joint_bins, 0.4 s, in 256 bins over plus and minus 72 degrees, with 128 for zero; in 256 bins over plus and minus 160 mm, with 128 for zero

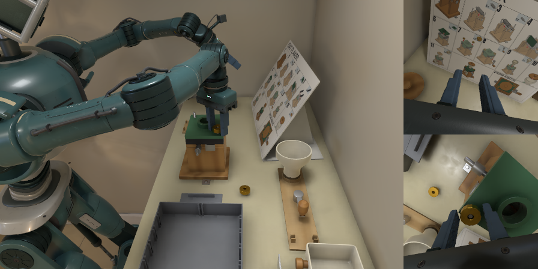R joints 102 7 -99 75 -77 87 -152, 494 15 163, 0 -2 -100, -62 79 -2, 39. L joints 94 59 -83 104 -121 70 54, 595 303 245, 71 6 -70, 9 -100 1, 29. Torso joints 411. Base. Camera 420 -754 618, 3 85 -52, 99 -8 -8

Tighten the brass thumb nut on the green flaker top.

128 128 128 128 128 128 128 0 128 128 128 128 128 128 128 67 128 128 128 128
